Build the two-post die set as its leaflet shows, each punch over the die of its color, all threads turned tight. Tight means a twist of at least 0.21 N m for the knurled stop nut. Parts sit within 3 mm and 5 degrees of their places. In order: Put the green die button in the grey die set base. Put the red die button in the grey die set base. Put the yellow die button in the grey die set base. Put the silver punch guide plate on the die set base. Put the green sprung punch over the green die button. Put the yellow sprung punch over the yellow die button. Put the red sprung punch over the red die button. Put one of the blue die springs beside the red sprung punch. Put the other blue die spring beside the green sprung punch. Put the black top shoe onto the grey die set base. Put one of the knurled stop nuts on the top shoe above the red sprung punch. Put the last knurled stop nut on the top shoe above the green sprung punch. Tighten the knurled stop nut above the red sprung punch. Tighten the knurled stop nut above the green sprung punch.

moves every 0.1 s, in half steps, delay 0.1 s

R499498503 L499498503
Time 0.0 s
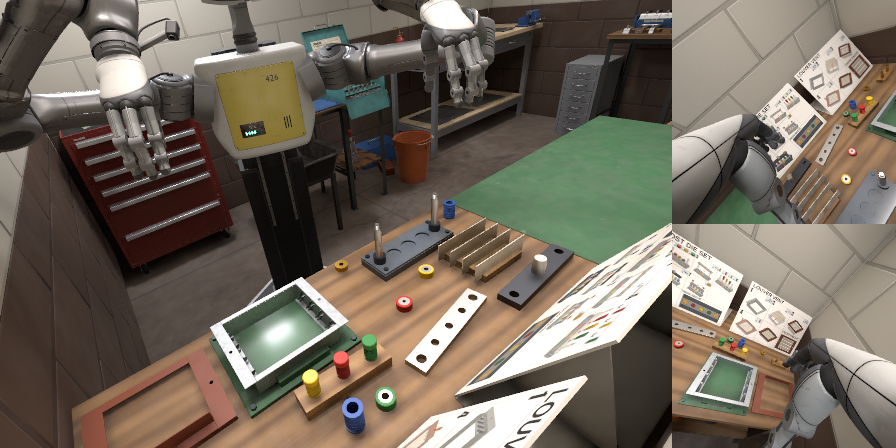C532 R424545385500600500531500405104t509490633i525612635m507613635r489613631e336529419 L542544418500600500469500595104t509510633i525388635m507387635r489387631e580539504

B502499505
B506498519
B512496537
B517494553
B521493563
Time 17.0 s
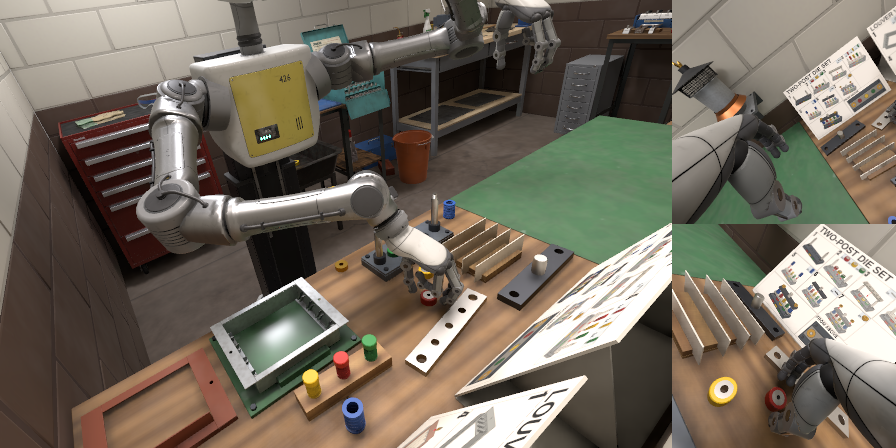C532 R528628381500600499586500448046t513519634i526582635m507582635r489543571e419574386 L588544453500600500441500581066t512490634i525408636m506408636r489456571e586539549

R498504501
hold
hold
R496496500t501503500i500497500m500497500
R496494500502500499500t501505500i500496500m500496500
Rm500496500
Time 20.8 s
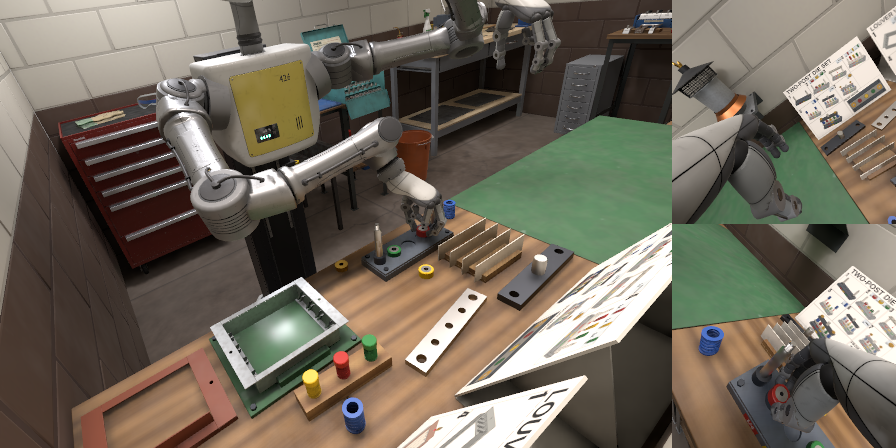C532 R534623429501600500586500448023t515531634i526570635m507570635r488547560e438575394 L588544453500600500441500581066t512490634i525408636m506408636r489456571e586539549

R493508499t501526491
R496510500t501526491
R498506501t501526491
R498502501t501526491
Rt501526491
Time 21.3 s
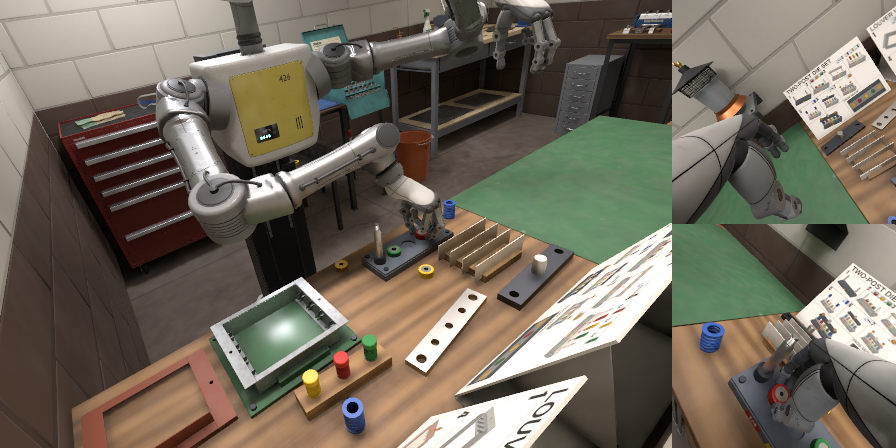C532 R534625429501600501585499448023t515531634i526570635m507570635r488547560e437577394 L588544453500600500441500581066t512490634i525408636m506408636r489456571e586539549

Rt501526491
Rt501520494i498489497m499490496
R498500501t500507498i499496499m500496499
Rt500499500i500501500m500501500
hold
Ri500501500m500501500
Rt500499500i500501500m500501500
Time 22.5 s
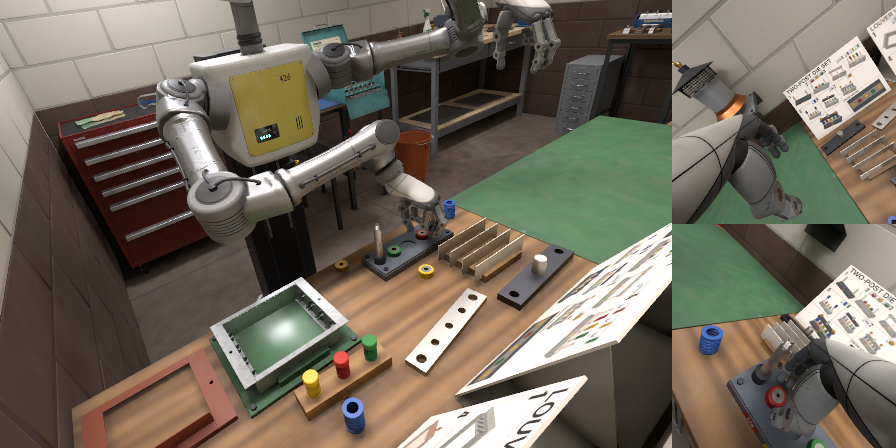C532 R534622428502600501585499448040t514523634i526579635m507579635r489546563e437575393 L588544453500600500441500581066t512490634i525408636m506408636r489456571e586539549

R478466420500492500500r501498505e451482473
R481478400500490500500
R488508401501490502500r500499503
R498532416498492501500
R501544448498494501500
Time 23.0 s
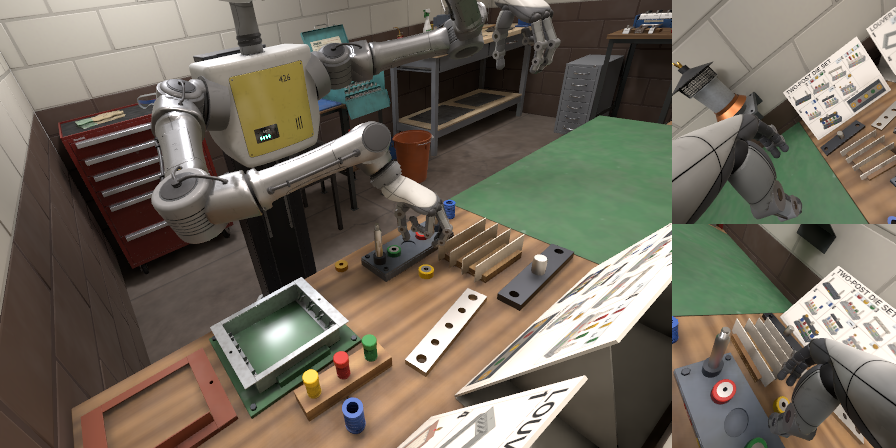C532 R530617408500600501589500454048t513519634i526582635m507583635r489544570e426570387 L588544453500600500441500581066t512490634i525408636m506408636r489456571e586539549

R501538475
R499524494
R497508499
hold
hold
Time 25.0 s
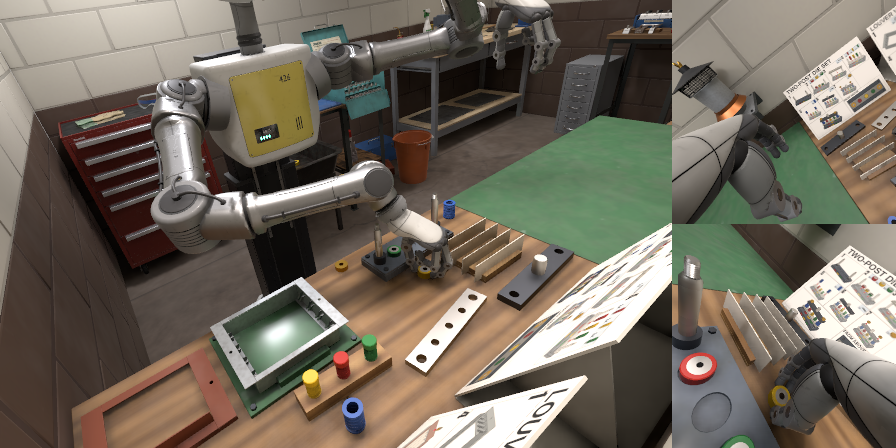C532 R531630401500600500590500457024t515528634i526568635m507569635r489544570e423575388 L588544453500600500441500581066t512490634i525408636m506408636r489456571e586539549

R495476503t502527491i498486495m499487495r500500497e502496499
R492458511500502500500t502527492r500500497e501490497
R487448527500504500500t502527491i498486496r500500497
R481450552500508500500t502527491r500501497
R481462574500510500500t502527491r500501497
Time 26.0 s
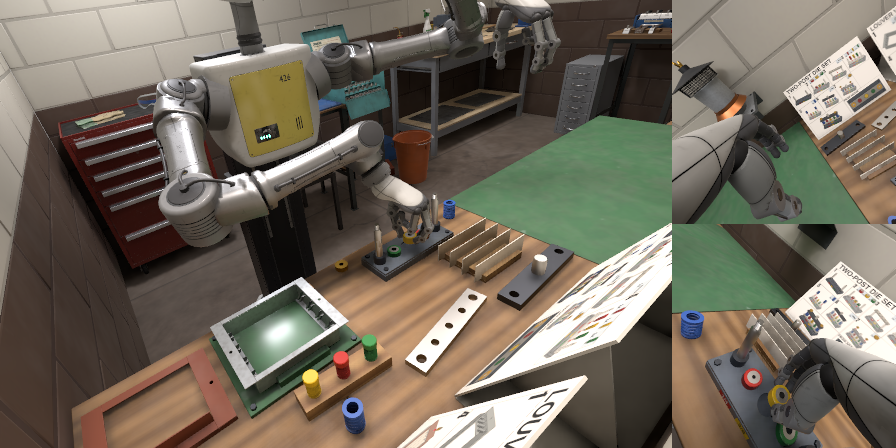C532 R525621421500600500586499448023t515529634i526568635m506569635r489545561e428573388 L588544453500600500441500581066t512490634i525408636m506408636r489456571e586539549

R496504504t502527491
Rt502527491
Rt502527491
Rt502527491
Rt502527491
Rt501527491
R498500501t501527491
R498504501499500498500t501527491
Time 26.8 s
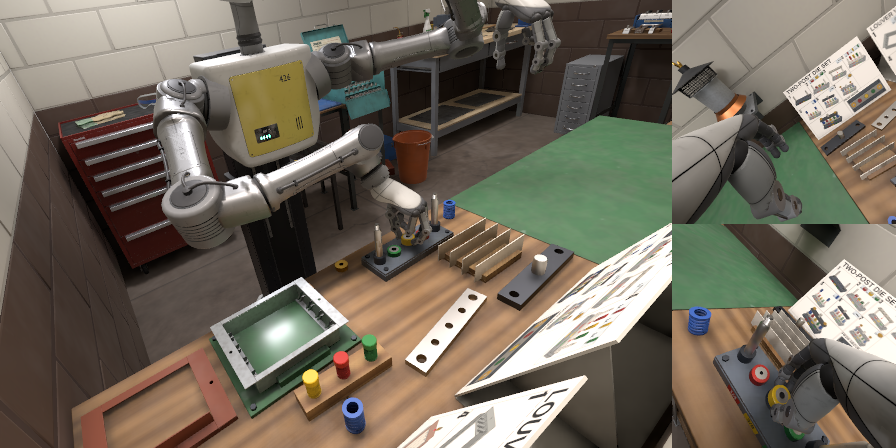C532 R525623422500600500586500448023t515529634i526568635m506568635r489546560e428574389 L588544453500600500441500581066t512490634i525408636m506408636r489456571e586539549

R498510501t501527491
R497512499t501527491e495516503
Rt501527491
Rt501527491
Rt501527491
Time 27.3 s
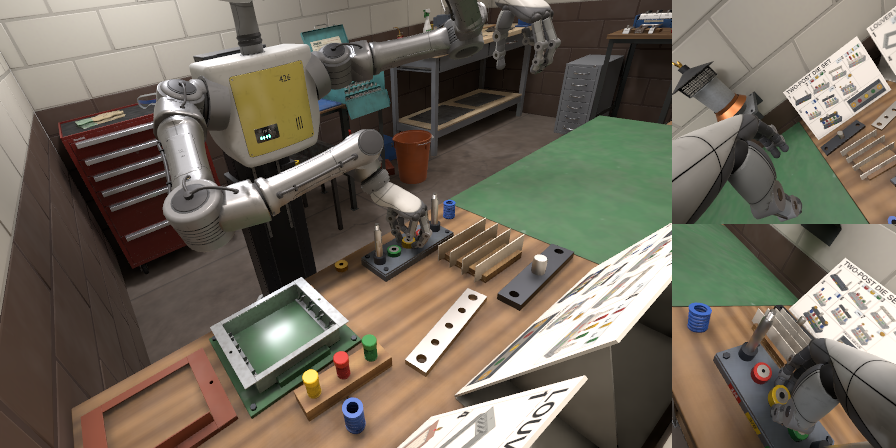C532 R525625422501600500586499449023t515529634i526568635m506568635r489546560e427576389 L588544453500600500441500581066t512490634i525408636m506408636r489456571e586539549

Rt501527491
R498500501t500520494i498489497m500490496
Rt500507499i499496499m500497499
Rt500499500i500501500m500501500
hold
Ri500501500m500501500
Rt500499500i500501500
R496496500t500497500i500503500m500503500
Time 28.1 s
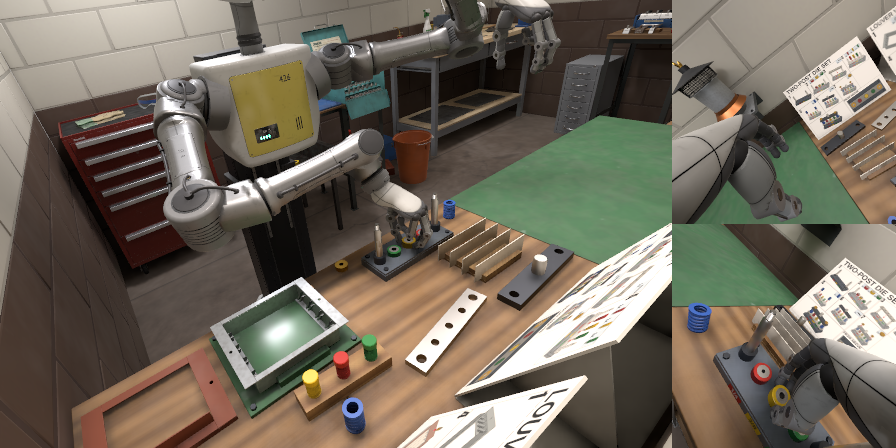C532 R525625422501600500586499448026t515527634i526569636m506570635r489546560e428576389 L588544453500600500441500581066t512490634i525408636m506408636r489456571e586539549

R496486500t499494500i500509500m500508500r500499503
R497474495t499491500i499513500m500511500r500498506
R498470479500502500500t498490500i500512500m500511500r500498508
R497470454500504500500i500509500m500509500r500498507
R498476429500508500500r500499505
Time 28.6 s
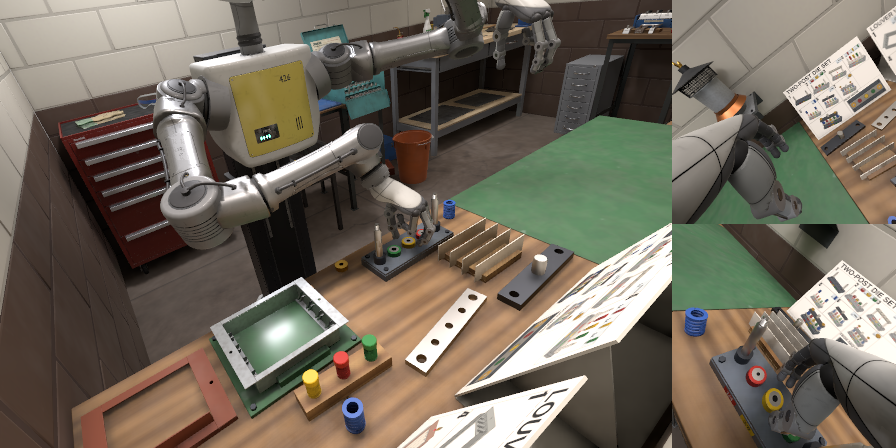C532 R525621420501600500585499448047t513519634i526582636m506581636r489544566e427574388 L588544453500600500441500581066t512490634i525408636m506408636r489456571e586539549

R501480408500510500500t500499500i500502500
R507486398500512500500r500500502e479488490
R510490394500512500500e487498496
R511498396500512500500e495498498
R513504397499512498500
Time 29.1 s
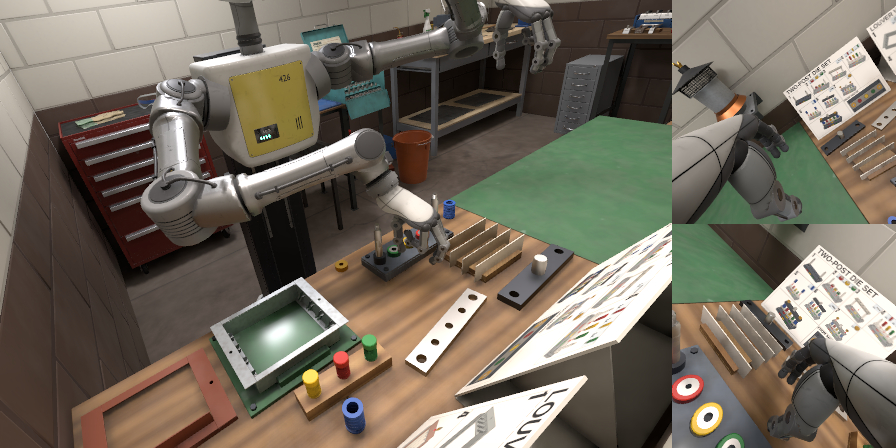C532 R527617397500600500581500441055t513515634i526586636m506586636r489543571e422570386 L588544453500600500441500581066t512490634i525408636m506408636r489456571e586539549

R515510396499512498500
R514518399499512498500
R513524406497510499500
R512530416497510499500
R508528440
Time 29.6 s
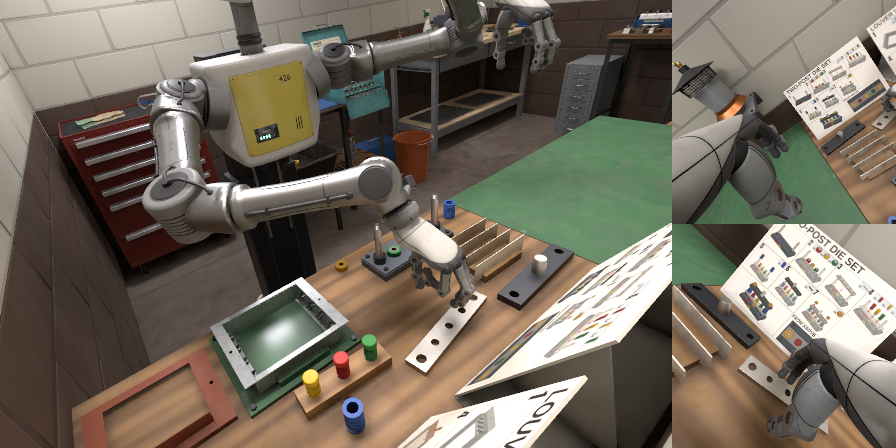C532 R532621369500600501574501433055t513515634i526586636m506587636r489543571e425569386 L588544453500600500441500581066t512490634i525408636m506408636r489456571e586539550

R504524464499504498500
R500514487
hold
R496500502
hold
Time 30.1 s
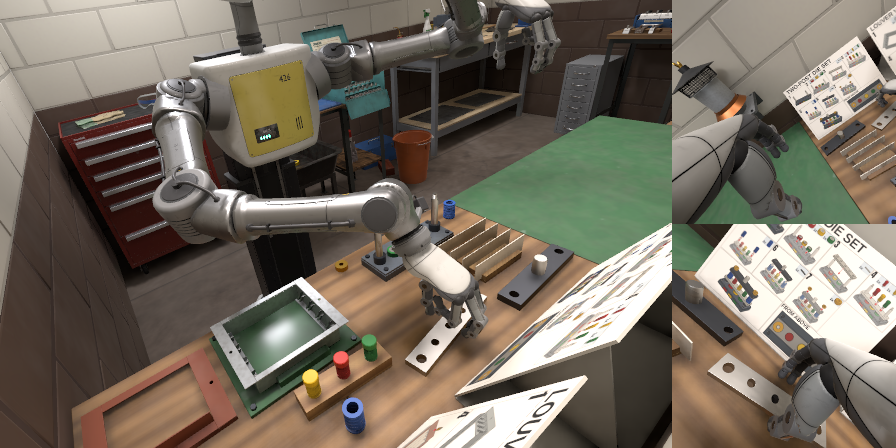C532 R533626362500600500572500431055t513515634i526586636m506587636r489543571e427570387 L588544453500600500441500581066t512490634i525408636m506408636r489456571e586539550

hold
hold
R498508501t501504500i500496500m500496500
R498518501t501505500i500495500m500495500
R498522501i500495500m500495500
R498518501t501504500i500494500m501495500e506518508
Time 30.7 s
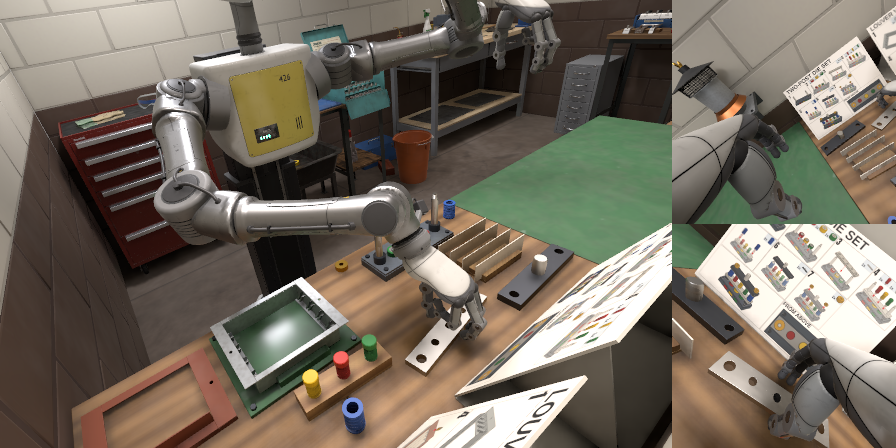C532 R533628362500600500572500431049t513518634i526583636m506584636r489543571e427571388 L588544453500600500441500581066t512490634i525408636m506408636r489456571e586539550

Rt501504500i500494500m501495500
Ri500494500m500495500
Rt501503500i500494500m500495500
Rt501503501i500499500m500494500
R496500502t500506499i499495499m500496499
Rt502520495i498489497m499491496r500500497
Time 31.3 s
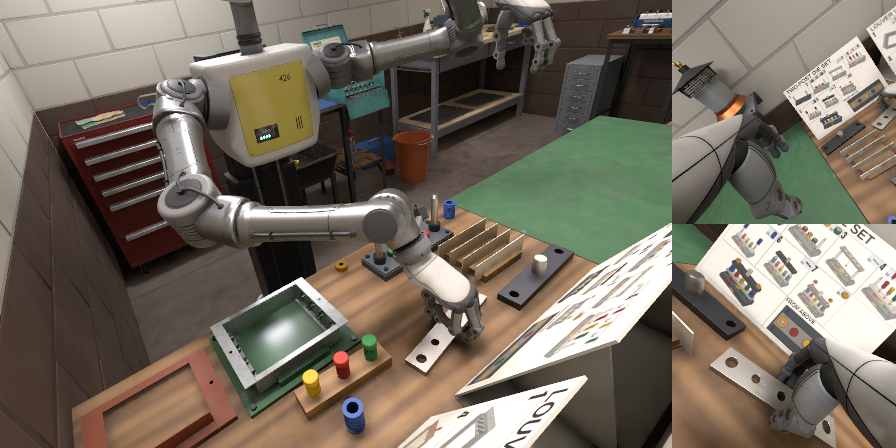C532 R533630362500600500572500431038t514523634i526576636m507576636r489543571e427573388 L588544453500600500441500581066t512490634i525408636m506408636r489456571e586539550

Rt503533489i498482494m499485493
R496498502t503535488i498481494m499483493r500500497
R495486503t503535487i498479494m499482493r500500497
R494470505t503535487r500500497
R493442517500502500500t503535487r500500497
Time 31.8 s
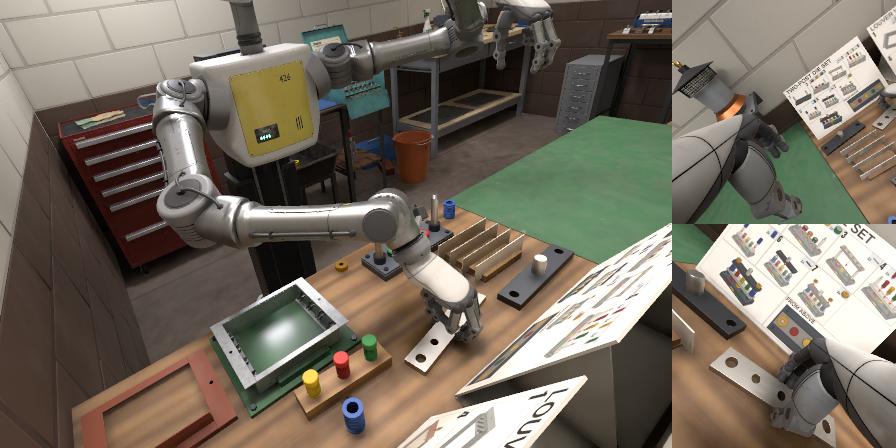C532 R533630362500600500572500430034t514525634i526575635m506575635r489543567e427573388 L588544453500600500441500581066t512490634i525408636m506408636r489456571e586539550

R488418535500504500500t503535487r500501497
R487402558500506500500t503535488r500501497
R484402575500508500500t503535488r500501497e500462491
R484412589500508500500t503535487r500501497
R485428595500508500500t503536487
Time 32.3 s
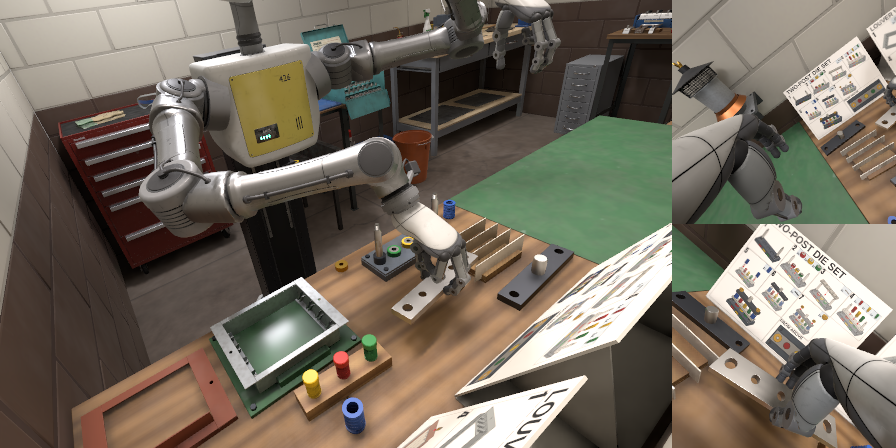C532 R530611375500600500568500427034t514525634i526575636m506575635r489545562e424564385 L588544453500600500441500581066t512490634i525408636m506408636r489456571e586539550

R486438601500508500500t503536487r500501499
R487448607501510502500t503536487r500502499
R487456614501510502500t503536487e542488513
R488466615501508502500t503536487
R489476613501508502500t503536487
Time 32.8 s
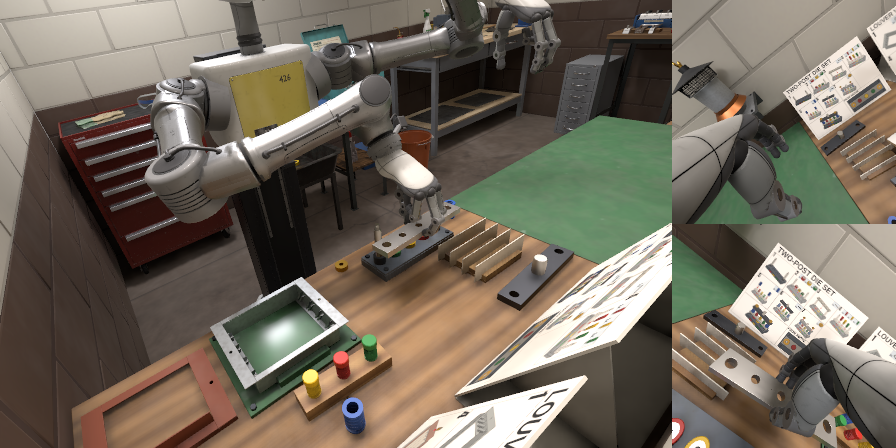C532 R526599401500600500562500422034t514525634i526575636m506575635r489547560e429558386 L588544453500600500441500581066t512490634i525408636m506408636r489456571e586539550

R490484606500506500500t503536487e554484522
R491494581500504500500t503536487e538476514
R493500553t503536487e529482513
R495498525501502502500t502536487e513492504
Rt502536487e509498504
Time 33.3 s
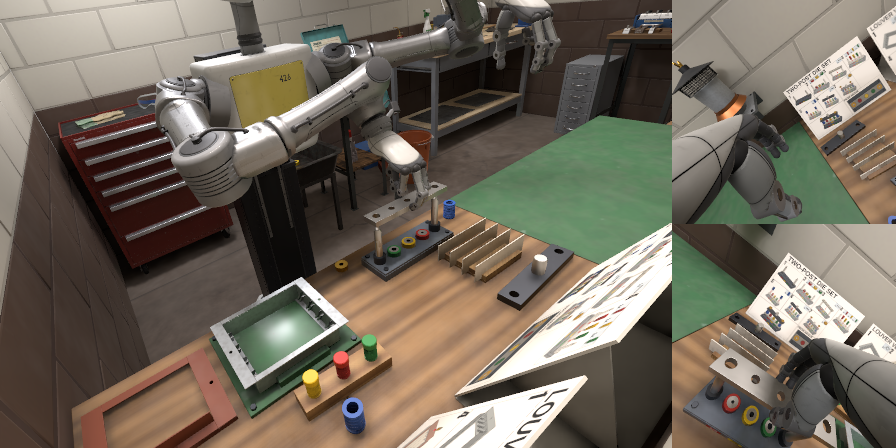C532 R525598422500600499559499419034t514525634i526575636m506575635r489547560e439555390 L588544453500600500441500581066t512490634i525408636m506408636r489456571e586539549

Rt502536487m500483494
R498494501t502536487
R498494501502500499500t502536487
R498496501504500498500t502536487
R497500499505502497500t502536487
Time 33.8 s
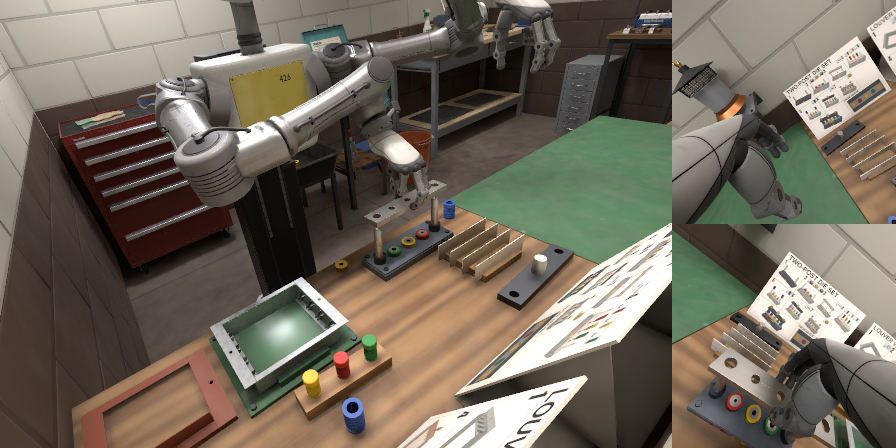C532 R525598422500600500558500419034t514525634i527575636m507575635r489547560e440555390 L588544453500600500441500581066t512490634i525408636m506408636r489456571e586539549

R497508499t502536487
R496516500502500499500t502536487
R496520502t502536487
R496520502t502536487
R496520500t502536487
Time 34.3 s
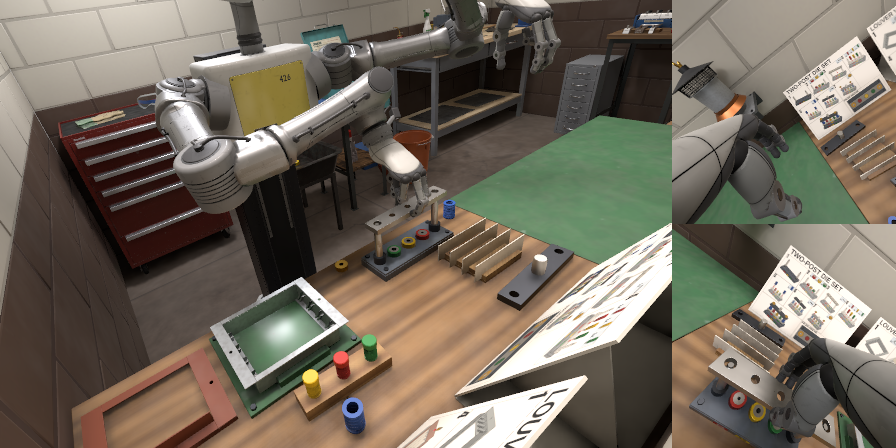C532 R525603422501600503558502419034t514525634i527575636m507575635r489547560e439558390 L588544453500600500441500581066t512490634i525408636m506408636r489456571e586539549

R496524500t502536487
R496534502t502536487
R498540501t502536487
R498544501t502536487
R496542502t502536487
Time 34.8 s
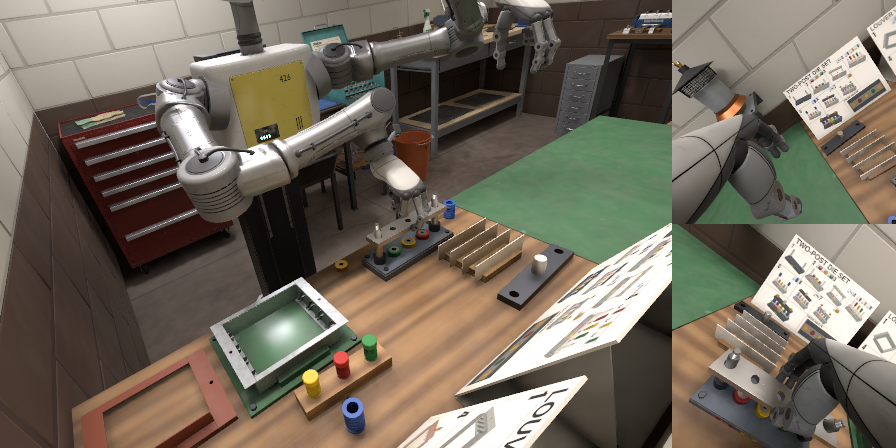C532 R525613422500600503558502419034t514525634i527575636m507575635r489547560e438562390 L588544453500600500441500581066t512490634i525408636m506408636r489456571e586539549

R496534502t502536487
R496536502t502536487i497481494
R498516501t502536487
Rt502536487
Rt502536487
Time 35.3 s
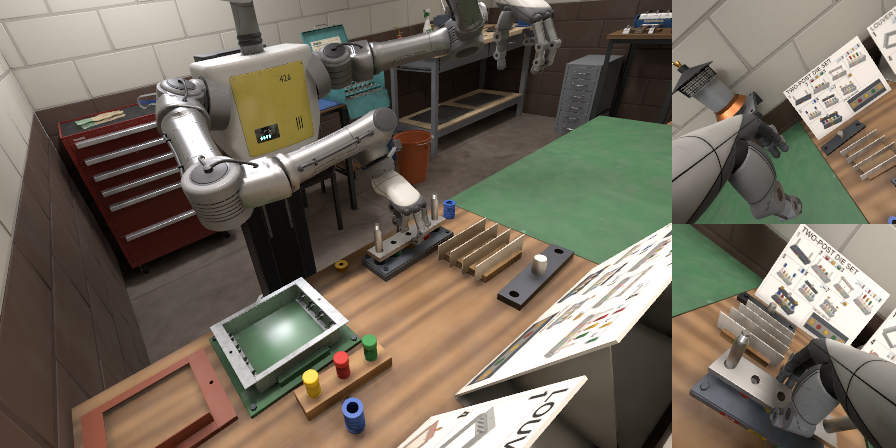C532 R525620422501600503558502419034t514524634i526574636m507575635r489547560e438567391 L589544453500600500441500581066t512490634i525408636m506408636r489456571e586539549

Rt502536487
R498498501t501528492i498485496m499487496
R498500501t500510498i499495499m500496499
Rt500499500i500501500m500501500
hold
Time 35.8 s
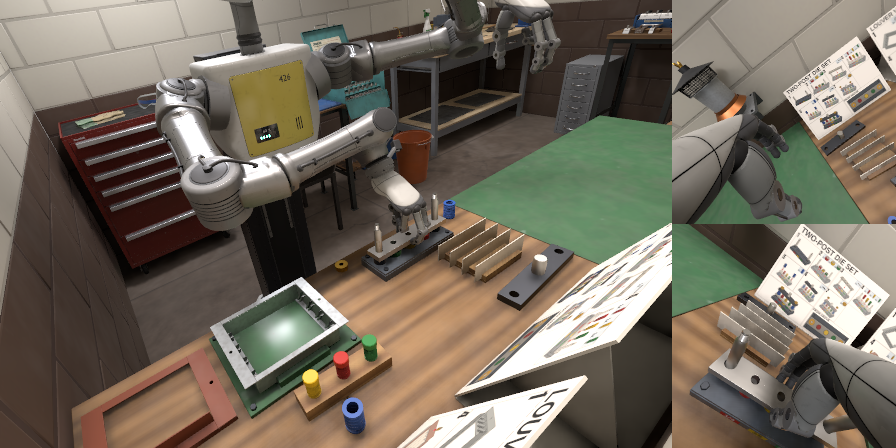C532 R525620422501600503558502419035t514523634i526575636m507575635r489547560e438567391 L588544453500600500441500581066t512490634i525408636m506408636r489456571e586539549

Ri500501500m500501500
Rt500500499i500501500m500501500
R496494500t500498500i500503500m500503500
R497484499t499495500i500507500m500507500r500499503
R496472493t499494500i500508500m500508500r500497507e499494498
R496470473t499496500i500505500m500505500r500497507
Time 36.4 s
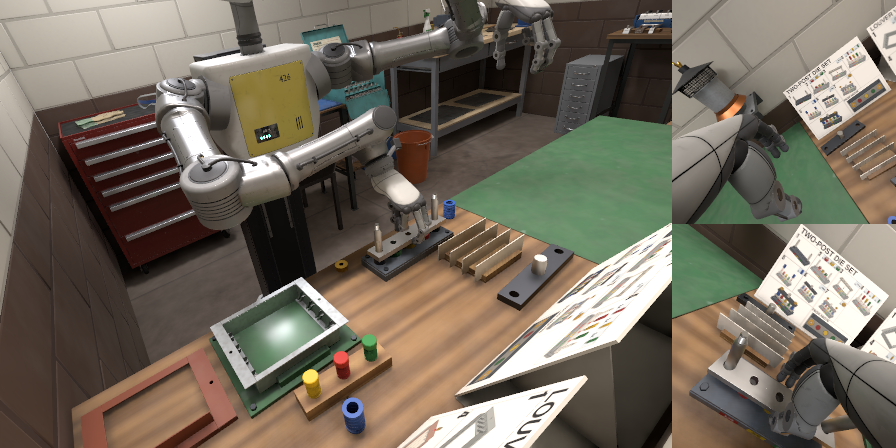C532 R525619422501600503558502419046t513519634i526581636m507581636r489546562e438566391 L588544453500600500441500581066t512490634i525408636m506408636r489456571e586539549

R490472449500498500500t500499500r500498507
R485476420498496501500t500501500r500499505
R479478401
R474480390499496498500
R471484389499496498500
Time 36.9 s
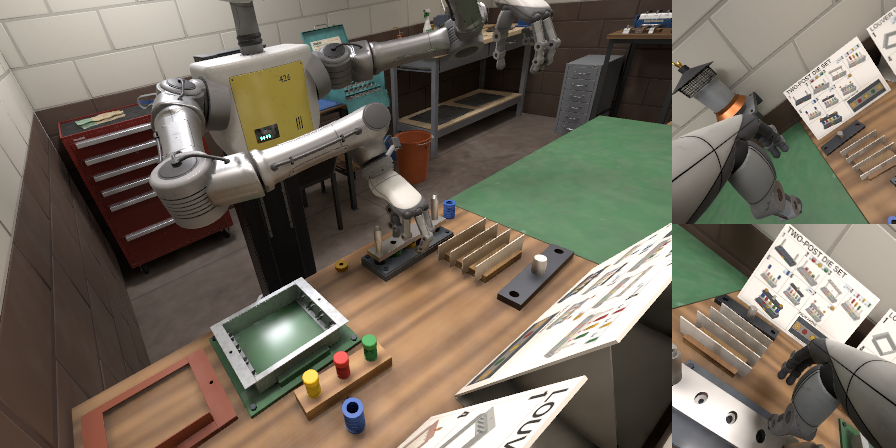C532 R522613404500600502560502420051t513517634i526584636m507584636r489543571e429562386 L588544453500600500441500581066t512490634i525408636m506408636r489456571e586539549

R465490390499496498500e433498482
R463492391498496501500
R459494391498494501500
R455496393
R450498395499496498500
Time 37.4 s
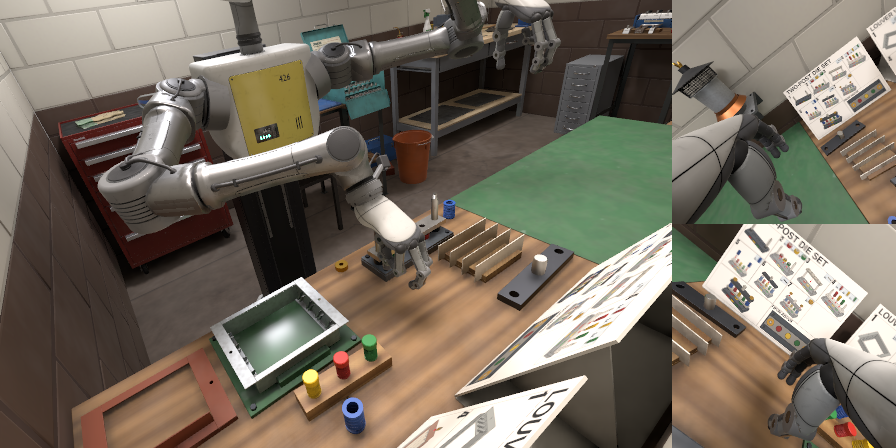C532 R514611375499600501564501423051t513517634i526584636m507584636r489543571e412559381 L588544453500600500441500581066t512490634i525408636m506408636r489456571e586539550

R447500399499496498500
R441502404497496499500
R440504416
R449508438499498498500
R463510462
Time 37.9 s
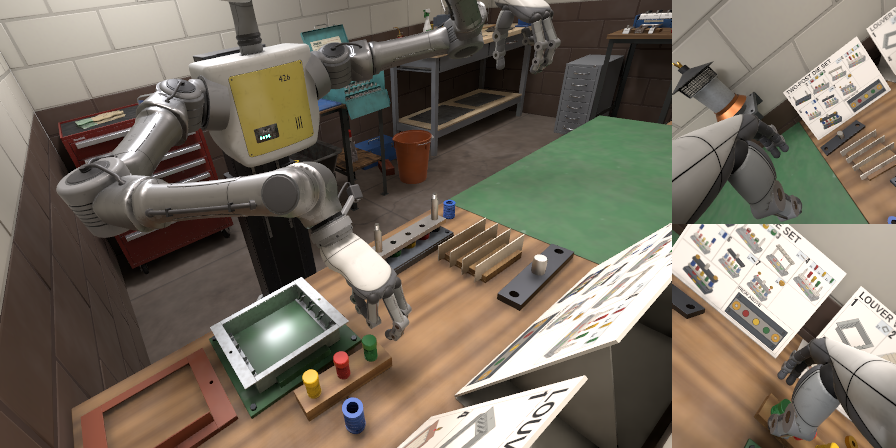C532 R500612350500600500566500425051t513517634i526584636m507584636r489543571e397557380 L588544453500600500441500581066t512490634i525408636m506408636r489456571e586539550

R479506484
R492502497498500501500
R499498503
hold
hold
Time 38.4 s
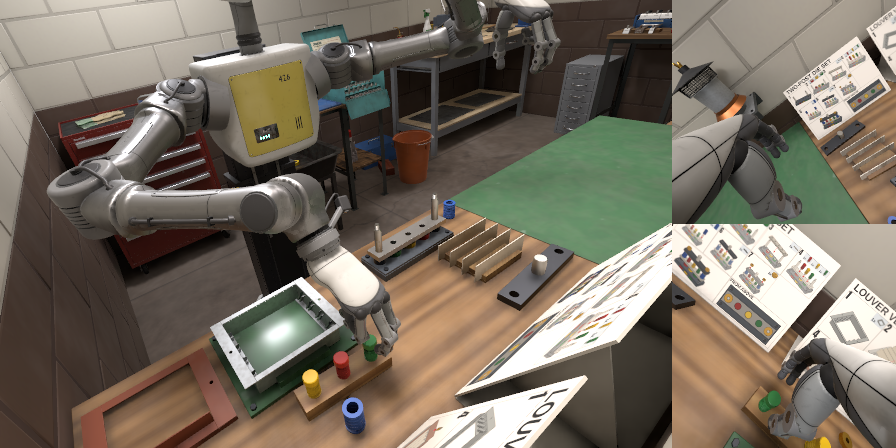C532 R497613347500600500566500425051t513517634i526584636m507584636r489543571e393558380 L588544453500600500441500581066t512490634i525408636m506408636r489456571e586539550

hold
R499510503t500503501i500496500m500496500
R501522502t501505501i500494500m500495500
R501528502t501505500i500494500m500495500e506526504
R499524503t501505500i500494500m500494500
R496514502t501505500i500494500m500494500
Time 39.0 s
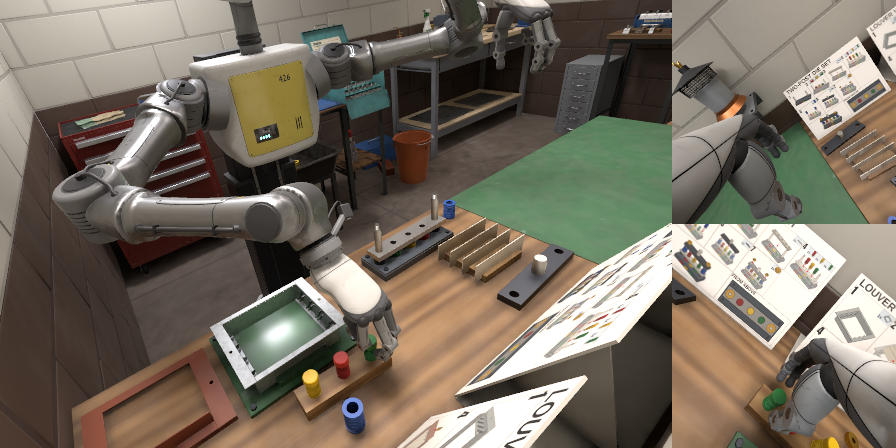C532 R497617347500600500566500425041t514522634i526578636m507579636r489543571e394560380 L588544453500600500441500581066t512490634i525408636m506408636r489456571e586539550

Rt501504500i500494500m500494500
R498498501t501505500i500493500m500494500
Rt501505500i500494500m500494500
Rt501505500i500493500m500494500
Rt501505500i500493500m500494500
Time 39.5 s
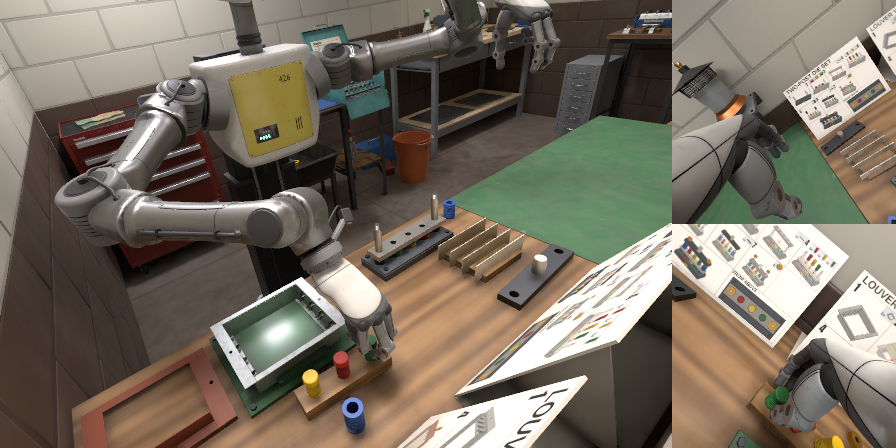C532 R497619347500600500566500425024t515529634i526569636m507570636r489543571e394562380 L588544453500600500441500581066t512490634i525408636m506408636r489456571e586539550

Rt501505500i500493500m500494500
Rt500501500i499498500m500494500
Rt501507498i499495498m499497498
Rt502518494i498491496m499493496r500501498
Rt503527490i498487495m499490494r500500497
